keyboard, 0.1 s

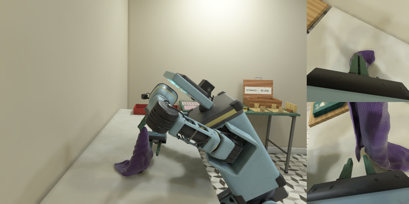R 13 496 1126, -17 67 -72, -97 1 24, 32. L -55 326 1056, -58 81 -14, -22 1 98, 3. Base. Camera 597, 0 19 98, 100 -3 0

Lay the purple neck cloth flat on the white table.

R> s4 e1 L> x3
